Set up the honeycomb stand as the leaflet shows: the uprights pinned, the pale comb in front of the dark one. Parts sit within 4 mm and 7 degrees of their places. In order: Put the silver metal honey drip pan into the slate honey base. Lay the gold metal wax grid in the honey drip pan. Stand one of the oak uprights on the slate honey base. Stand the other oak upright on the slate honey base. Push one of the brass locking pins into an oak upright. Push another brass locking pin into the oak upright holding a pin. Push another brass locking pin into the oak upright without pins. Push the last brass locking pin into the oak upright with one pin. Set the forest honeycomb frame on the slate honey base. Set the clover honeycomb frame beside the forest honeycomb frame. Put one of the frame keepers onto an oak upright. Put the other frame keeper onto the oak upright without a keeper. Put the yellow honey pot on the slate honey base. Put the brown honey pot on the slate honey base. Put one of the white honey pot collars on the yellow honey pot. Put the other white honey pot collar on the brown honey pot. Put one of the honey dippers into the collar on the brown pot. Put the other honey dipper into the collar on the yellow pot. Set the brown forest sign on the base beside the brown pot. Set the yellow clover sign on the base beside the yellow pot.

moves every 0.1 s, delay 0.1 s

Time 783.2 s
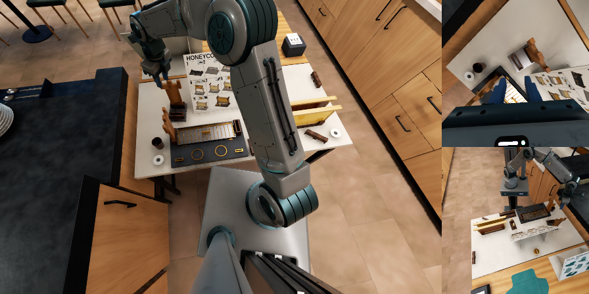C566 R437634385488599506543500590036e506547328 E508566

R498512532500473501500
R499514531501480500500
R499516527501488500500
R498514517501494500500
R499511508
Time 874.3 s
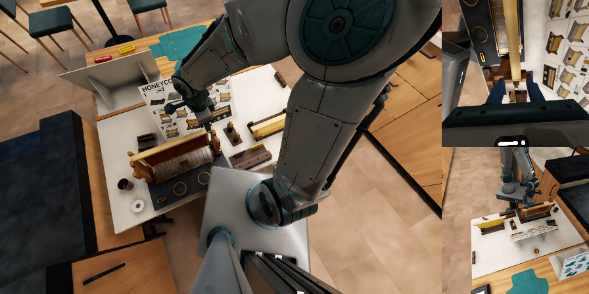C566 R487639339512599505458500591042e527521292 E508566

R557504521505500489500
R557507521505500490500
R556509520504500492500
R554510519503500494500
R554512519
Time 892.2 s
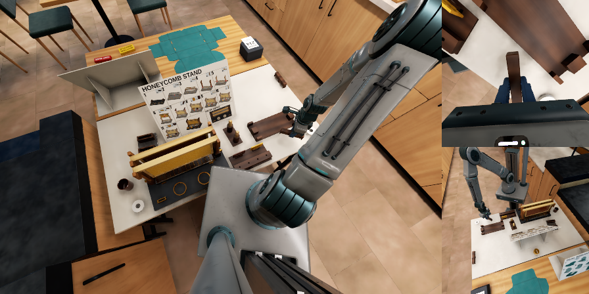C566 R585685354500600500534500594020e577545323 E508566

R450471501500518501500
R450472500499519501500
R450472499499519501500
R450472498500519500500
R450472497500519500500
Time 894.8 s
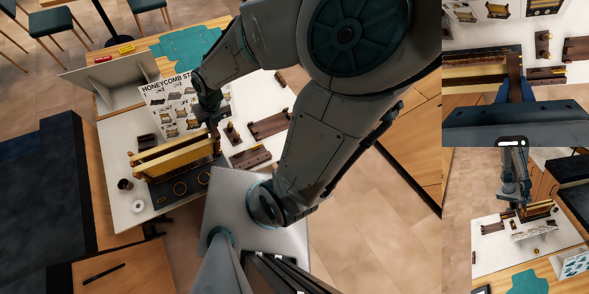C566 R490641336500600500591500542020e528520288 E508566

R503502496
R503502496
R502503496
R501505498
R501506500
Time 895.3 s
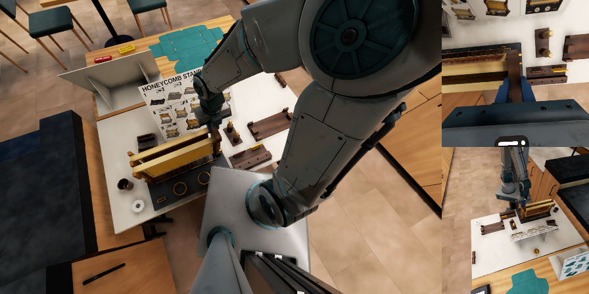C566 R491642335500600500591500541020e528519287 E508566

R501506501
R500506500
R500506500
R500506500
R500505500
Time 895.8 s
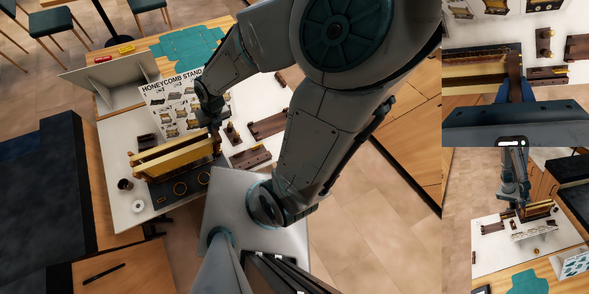C566 R491645335500600500591500542020e527520290 E508566

R500505499
R500506499
R500506500
hold
hold
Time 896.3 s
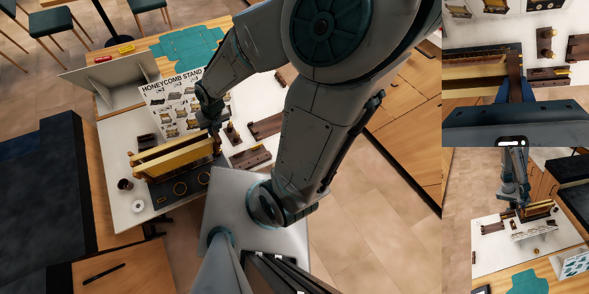C566 R491648335500600500591500542020e526521292 E508566

hold
R500501500500500500516
hold
hold
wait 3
R501490500
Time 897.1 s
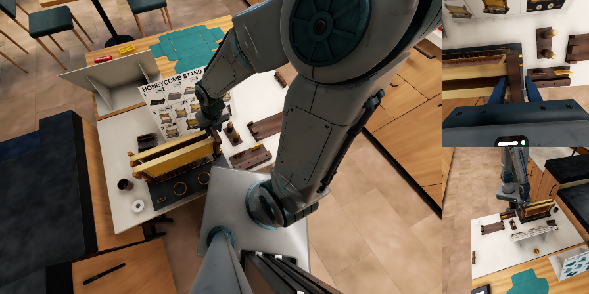C566 R491648335500600500591500542036e526521292 E508566

R502481501
R508478507
R517481515
R529489525
R540497529500500500506
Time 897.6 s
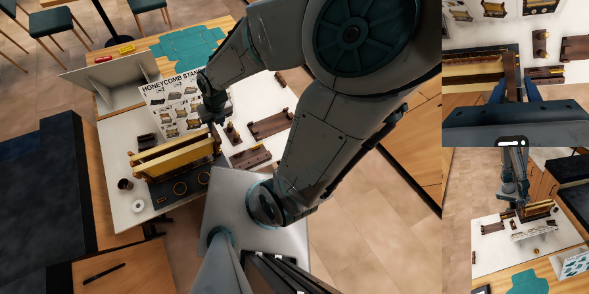C566 R493641337500600500591500542036e530519287 E508566

R547504528
R550507524
R552510517
R554511512
R555512507
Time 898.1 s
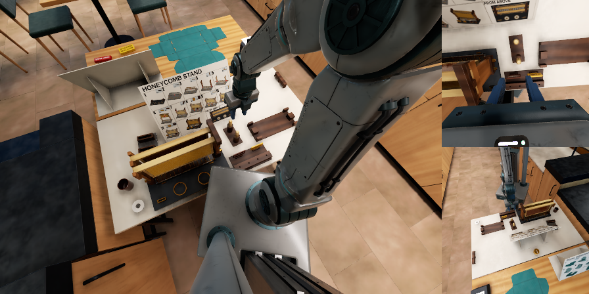C566 R518642351500600500591500542042e535520292 E508566

R555512504
R555513500
R555513498
R554513496500502500500
R554512495501505500500e515504510
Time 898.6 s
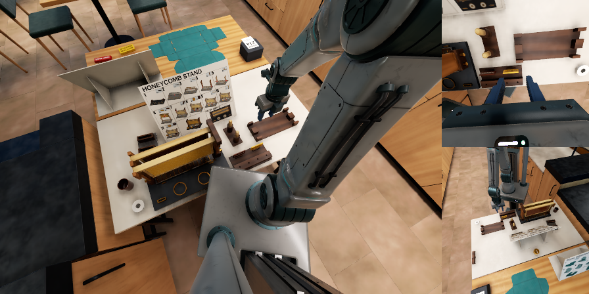C566 R544648352500600500591500542042e542522297 E508566

R554512493502507500500
R554511492503509500500
R555511491503511501500
R555511491504511501500
R554511491504511500500
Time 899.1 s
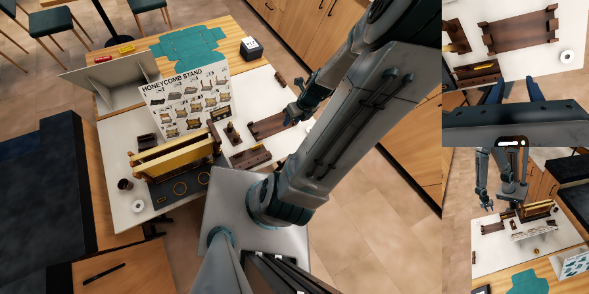C566 R572654349499600503595500531042e553524302 E508566

R554511491503512500500
R555510492503512500500
R555510491504512500500
R554510491504512500500
R554510491504512500500
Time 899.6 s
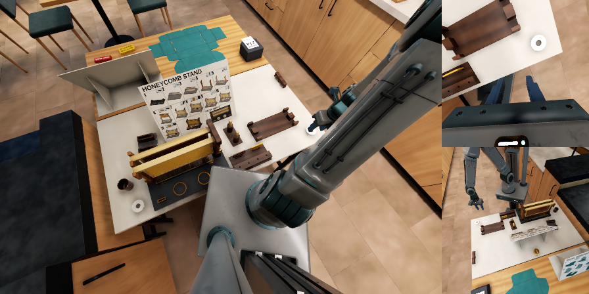C566 R604661344499599510600500508042e569529304 E508566

R555510492504512499500
R555510491504512499500
R555510491503512499500
R555511492503512499500
R555511493504511499500
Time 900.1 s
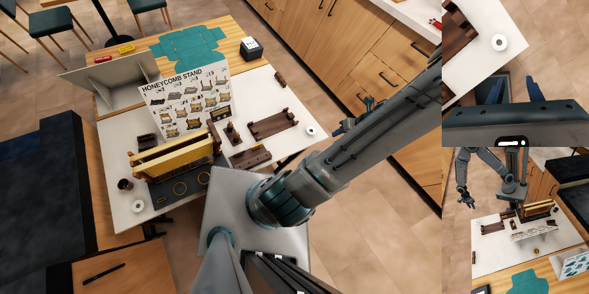C566 R633666340502599517599500486042e587537303 E508566

R555510492504511499500e529521498
R556510492504512498500
R555511493503511498500
R555512493503509499500
R555512493502507499500
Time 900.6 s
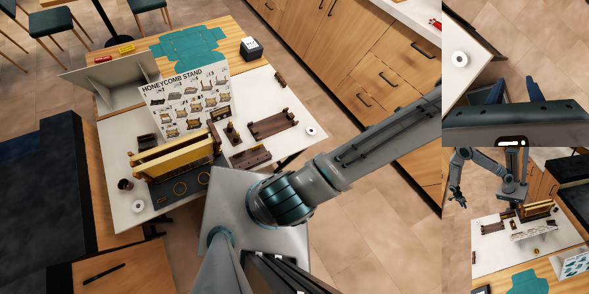C566 R662672336508597522594500466042e603549302 E508566

R555512493502505499500
R554512494501503499500
R553513494
R551513495
R544511496
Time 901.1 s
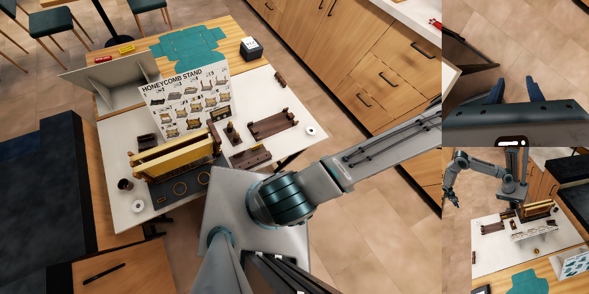C566 R691678333510597523591501459042e617568301 E508566

R536508496
R525505498
R515503499
R507501500
hold
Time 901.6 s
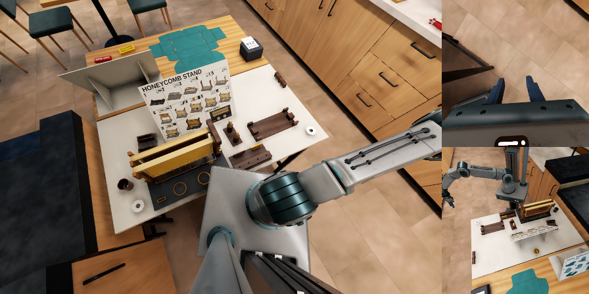C566 R707682331510597523591500459042e625585299 E508566

hold
hold
hold
hold
B502500506
B504500516
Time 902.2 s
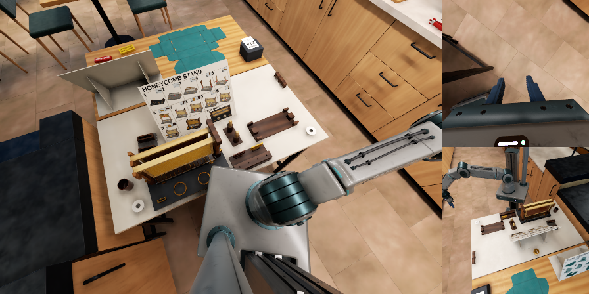C566 R708682331510597523591500459042e626586299 E508566

B508500530
R499500502 B511500542
R499500502 B514501552
R499500502 B515501561
R499500501 B517501568
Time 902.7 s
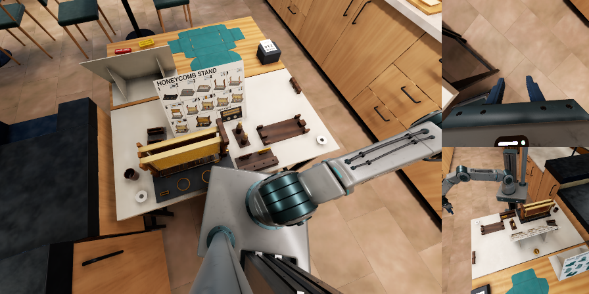C566 R708683332510597524591500459042e626585296 E508566

B519501574
R500500501 B521502578
B522502582
B522502582
B521502580
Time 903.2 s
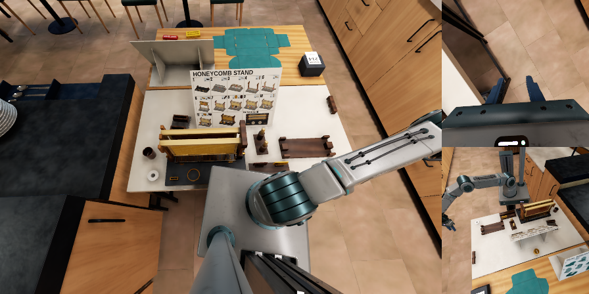C566 R707683332510597524591500459042e625586300 E508566

B520502576
B519501571
B518501565
B516501558
B513501549
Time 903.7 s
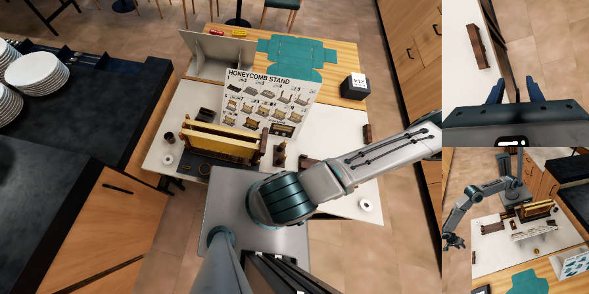C566 R708683332510597523591500459042e625586300 E508566

R500499499 B510501537
B507501525
R500500498 B503500513
R501500497
hold
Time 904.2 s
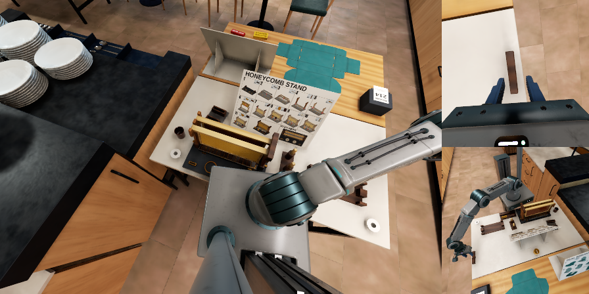C566 R708683332510597523591500459042e626585299 E508566

R500500499
hold
hold
hold
R499505505
R497510511500499500500
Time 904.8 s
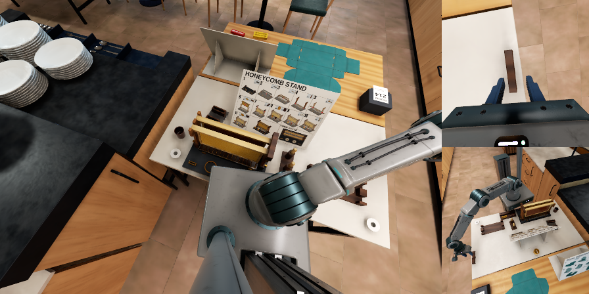C566 R708683331510597523591500459042e626586299 E508566

R497517513500498500500
R498520510500498500500
R499521505
R499519502
R500516501
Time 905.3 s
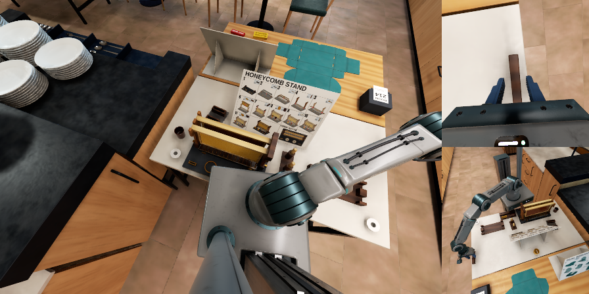C566 R707692336510597524592500461042e627592302 E508566

R500515500
R500511500
R500507499
R500503500
hold
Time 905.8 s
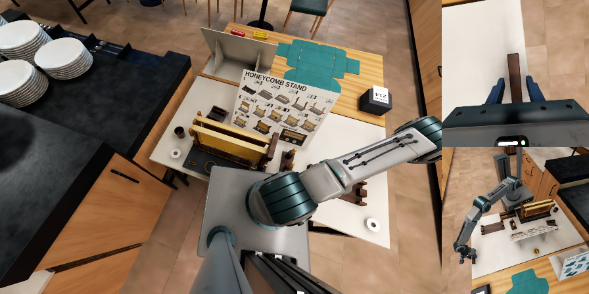C566 R707698336510597524592500461042e628597302 E508566

hold
R500499500500500499470
hold
hold
R500500500
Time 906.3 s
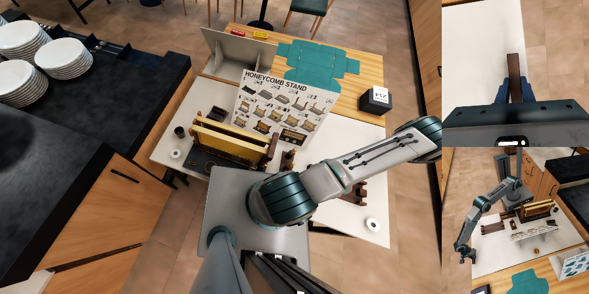C566 R707698336511597524592499461020e627597302 E508566

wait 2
R500491500
R498480500
R490470504
R479465509
R471461513
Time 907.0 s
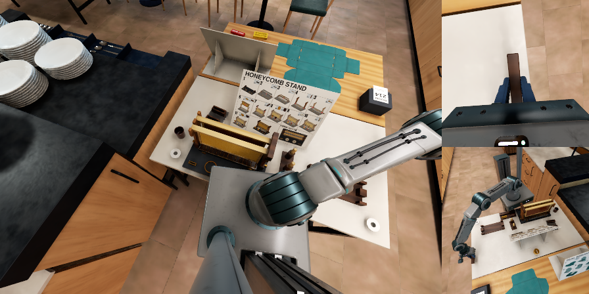C566 R704689337511596524592499461020e626590302 E508566

R466459514
R463460515
R462461515
R460462515
R460462515
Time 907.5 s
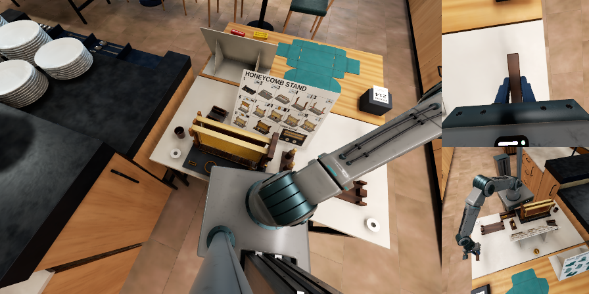C566 R686669344511596524592499461020e613564305 E508566

R459463515
R459464515
R458465515
R457466515
R456468515
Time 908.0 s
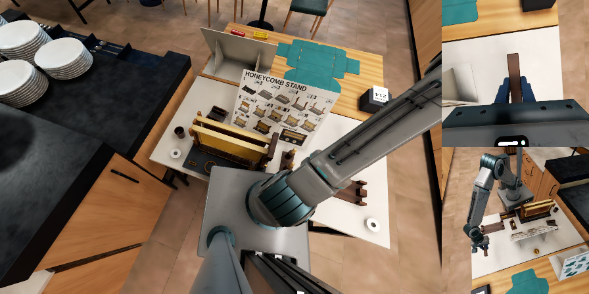C566 R664650352511596524592499461020e595545306 E508566

R456469514
R455470514
R454471515500499501500
R452473515
R452475515
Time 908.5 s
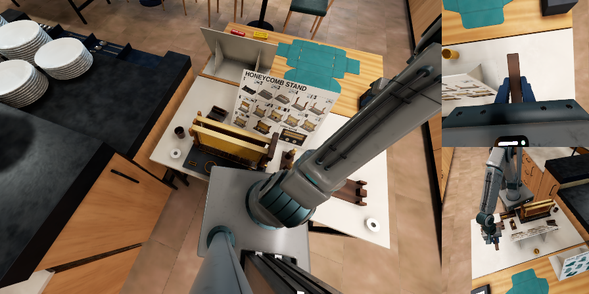C566 R643635359511596524592499461020e575531303 E508566

R451477515
R450479515
R448481515
R447484514
R447487514
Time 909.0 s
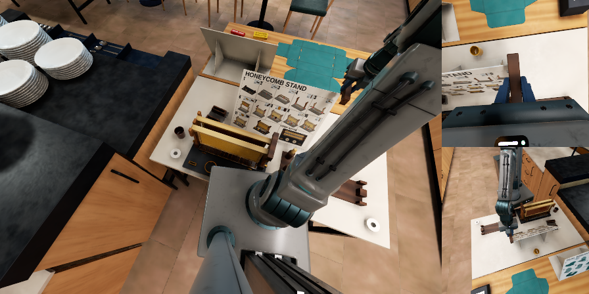C566 R614623367510596524592500462020e558523297 E508566

R447490514
R446494513500499500500
R445497512
R445499511500499500500
R444502510500499501500
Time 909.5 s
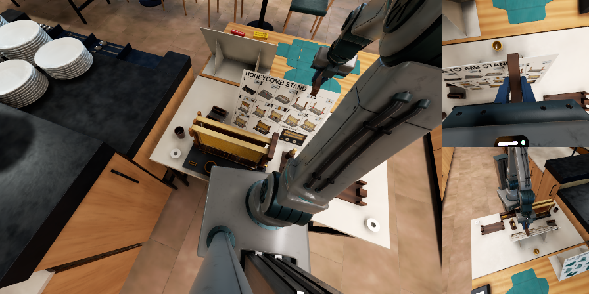C566 R585619374510596524593499462020e548520290 E508566

R444503508500498501500
R444505505
R444506503500499500500
R444508501500499500500
R444508499
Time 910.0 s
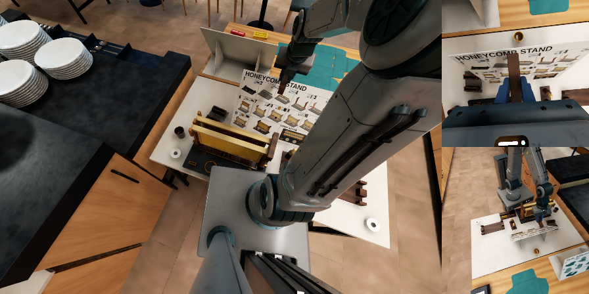C566 R559621377510596524593500464020e542519288 E508566

R444508496500499501500
R445507493500499501500
R445507490500498500500
R445507488
R446507486
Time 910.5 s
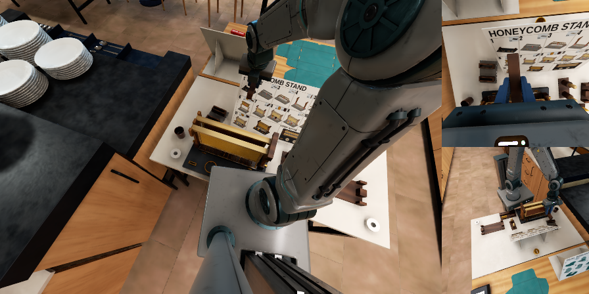C566 R527625374509596525594500466020e536519288 E508566

R447507484500499501500
R448507481
R448507479
R448508478
R450508476
